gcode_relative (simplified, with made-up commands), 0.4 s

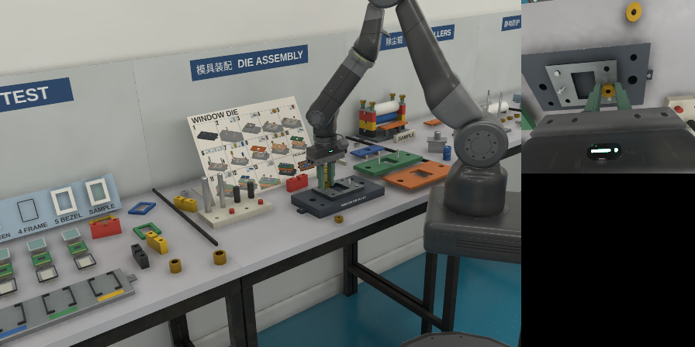R 464 -53 69, 0 0 -100, 58 81 0, 25. Base. Camera 127 1200 600, 38 -86 -35, -92 -38 -7

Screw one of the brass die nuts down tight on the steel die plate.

G91 G1 X0.7 Y0.2 Z-7.7 A-0.1 B0.1 C-22.9 S0.4
